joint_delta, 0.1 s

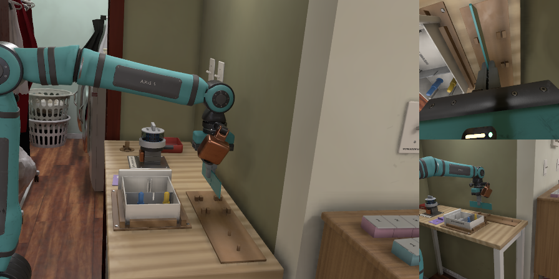R joints 24 -3 102 0 80 89, 579 -230 100, 0 -1 -100, 92 -38 1, 2. Camera -148 -1137 500, 60 76 -25, 80 -60 9

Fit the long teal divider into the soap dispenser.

R501436533500533498498
